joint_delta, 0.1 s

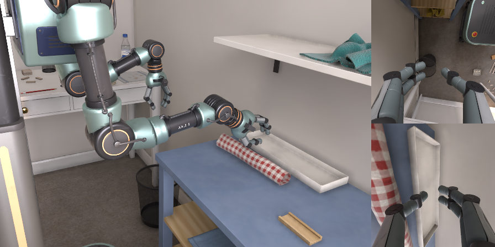R joints 2 -1 97 3 -41 -5, 623 -222 83, 84 4 -55, 55 3 84, 20, tips 0 -19 146, 12 18 146, -12 18 146. L joints 8 0 105 -1 -107 0, 473 237 64, 10 0 -99, -99 0 -10, 30, tips 0 24 145, 12 -23 147, -12 -23 146. Torso joints 727. Base. Camera -103 -921 529, 48 78 -39, 86 -51 3

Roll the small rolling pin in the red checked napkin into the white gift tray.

R513497516488418505519t500488500i500513500m500513500 L500500500500500500501t500500500i500500500m500500500 B500500500
